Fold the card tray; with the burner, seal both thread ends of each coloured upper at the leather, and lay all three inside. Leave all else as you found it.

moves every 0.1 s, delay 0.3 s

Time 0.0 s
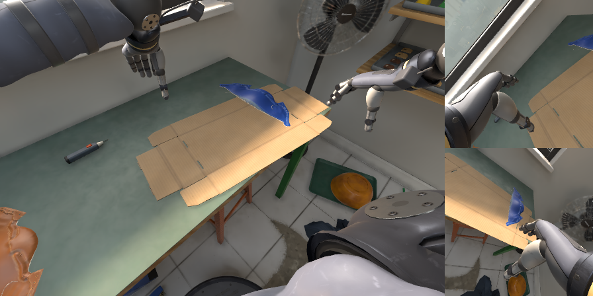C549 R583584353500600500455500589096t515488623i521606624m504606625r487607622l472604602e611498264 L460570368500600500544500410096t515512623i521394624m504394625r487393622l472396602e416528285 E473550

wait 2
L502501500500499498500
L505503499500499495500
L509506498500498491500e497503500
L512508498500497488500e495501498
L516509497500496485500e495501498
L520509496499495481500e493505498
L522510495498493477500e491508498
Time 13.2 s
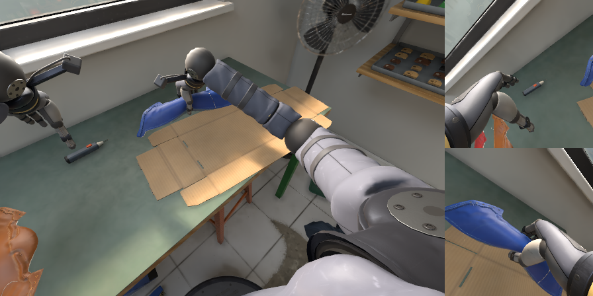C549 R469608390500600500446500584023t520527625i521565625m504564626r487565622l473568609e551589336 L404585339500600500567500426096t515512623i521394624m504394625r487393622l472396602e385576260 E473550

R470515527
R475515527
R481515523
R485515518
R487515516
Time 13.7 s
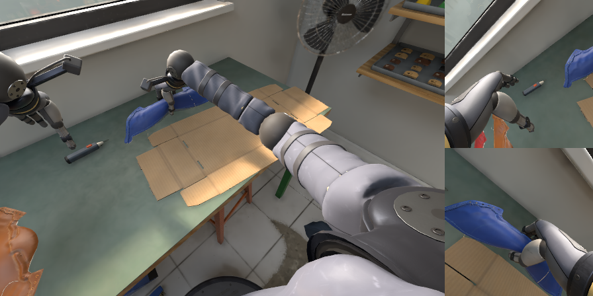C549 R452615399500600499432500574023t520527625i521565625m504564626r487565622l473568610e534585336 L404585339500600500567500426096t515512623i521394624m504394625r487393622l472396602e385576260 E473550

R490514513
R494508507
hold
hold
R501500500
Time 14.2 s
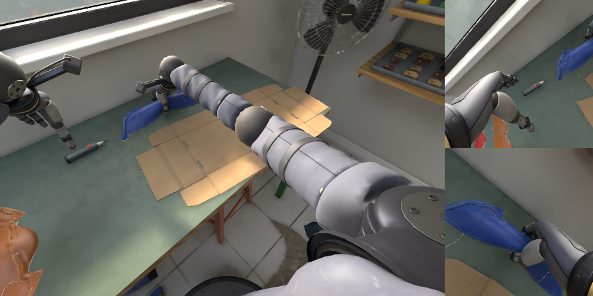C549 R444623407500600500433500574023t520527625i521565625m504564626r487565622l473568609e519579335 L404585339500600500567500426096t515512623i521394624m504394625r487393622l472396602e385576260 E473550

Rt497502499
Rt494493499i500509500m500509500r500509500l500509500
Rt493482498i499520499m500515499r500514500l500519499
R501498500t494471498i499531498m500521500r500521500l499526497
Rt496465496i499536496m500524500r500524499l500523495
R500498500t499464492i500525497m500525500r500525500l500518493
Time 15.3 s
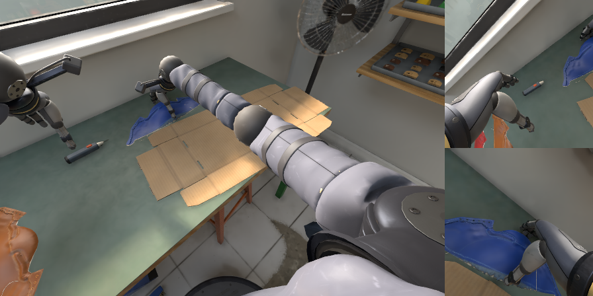C549 R444622407500600500433500574096t512477618i521609623m504602626r487603622l472603603e518578335 L404585339500600500567500426096t515512623i521394624m504394625r487393622l472396602e385576260 E473550

Rl500501500
hold
hold
R501492500
R500480500
R503472498500501500500
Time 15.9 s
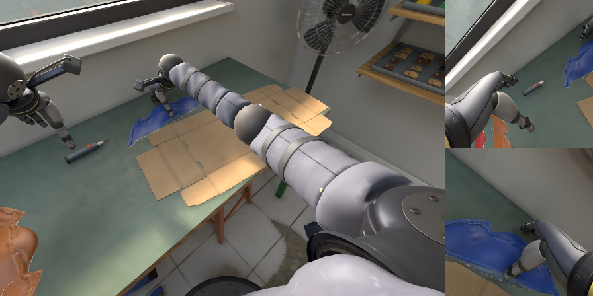C549 R444621407500600500433500574096t515487623i521606624m504606626r487607621l472604603e518578335 L404585339500600500567500426096t515512623i521394624m504394625r487393622l472396602e385576260 E473550

R508473495500502500500
R518479491500506500500
R528485485500510500500
R540488478500513499500e546518504
R549488472499516500500e551518502
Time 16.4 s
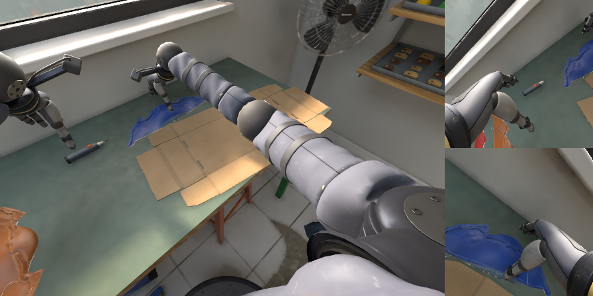C549 R446611407500600500434500575096t515488623i521606624m504606626r487607621l472603603e522576337 L404585339500600500567500426096t515512623i521394624m504394625r487393622l472396602e385576260 E473550

R554487469499517500500e551516499
R555487469499518500500e547513496
R555487469499519499500e544509494
R555487468499519499500
R554487469499518499500
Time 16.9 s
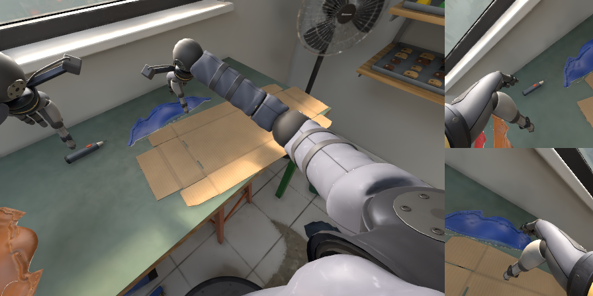C549 R467604394499600501455499589096t515488623i521606624m504606626r487607622l472603603e545585337 L404585339500600500567500426096t515512623i521394624m504394625r487393622l472396602e385576260 E473550

R552488471499517499500
R544490476499514499500
R534492481499511500500e524495495
R521495488499507500500e518492498
hold
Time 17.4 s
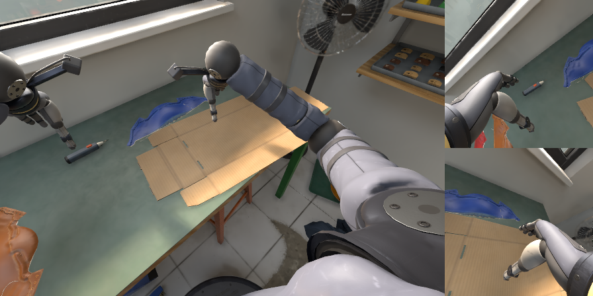C549 R495597378500600501486499599096t515488623i521606624m504606626r487607622l472603603e566588333 L404585339500600500567500426096t515512623i521394624m504394625r487393622l472396602e384576260 E473550

hold
R499501500499500499500
R500500500
hold
R500498500 L500497500
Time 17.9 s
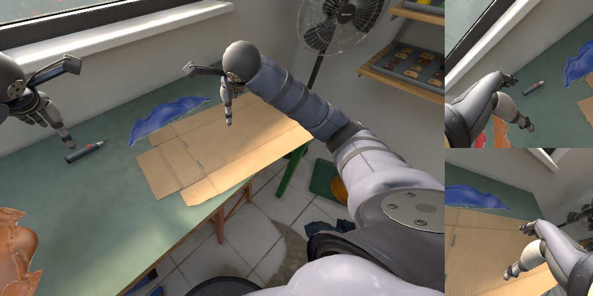C549 R505595372500600501497499600096t515488623i521606624m504606626r487607622l472603603e574587332 L404585339500600500567500426096t515512623i521394624m504394625r487393622l472396602e384576260 E473550

R500493500e501493500 L500492500e500492500
R500485500e501485500 L500485500e500484500
R500478500e500479500 L500479499e500479500
R500473499e499477501 L500474499e500476501
R500472500e499476502 L500473500e500475502
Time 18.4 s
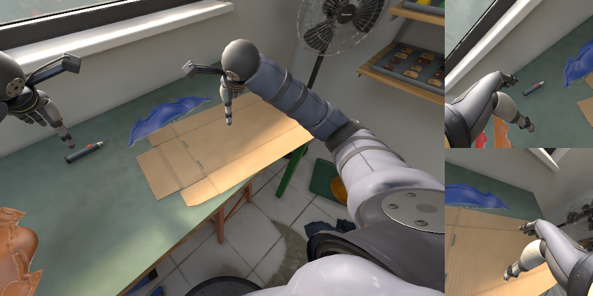C549 R505594372500600500497500600096t515488623i521606624m504606626r487607622l472603603e574586332 L404584339500600500567500426096t515512623i521394624m504394625r487393622l472396602e385576260 E473550

R500478500e500479501 L500478500e500478501
R500481500e501481500 L500481500e500481500
R500481500e500481499 L500481500e500481500
R500480500e501480499 L500480500e500480500
R500480499e501479499 L500480499e500480500
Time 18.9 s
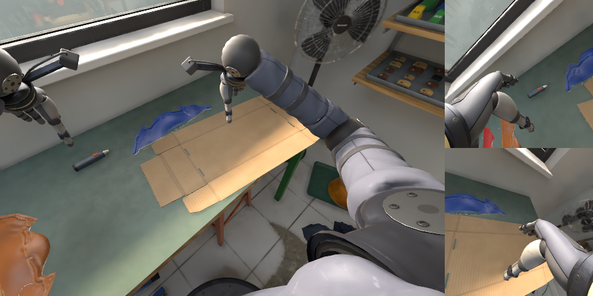C549 R505592372500600500497500600096t515488623i521606624m504606626r487607622l472603603e573585333 L404583339500600500567500426096t515512623i521394624m504394625r487393622l472396602e384575261 E473550

R500478499e501479500 L500478499e500479500
R500479500e500479500 L500479500e500479500
R500480500e501480499 L500480500e500479500
R500485500e502481498 L500485500e500481498
R500491500e502487498 L500491500e500488498
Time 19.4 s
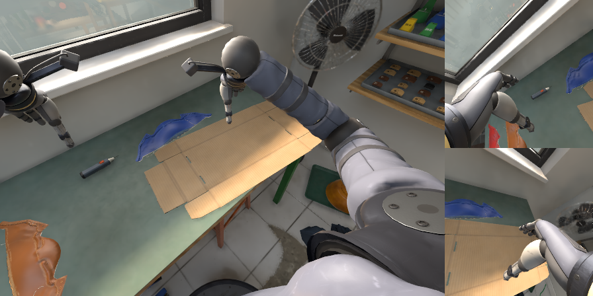C549 R505593372500600500497500600096t515488623i521606624m504606626r487607622l472603603e573586332 L404583339500600500567500426096t515512623i521394624m504394625r487393622l472396602e385575261 E473550

hold
hold
hold
hold
hold
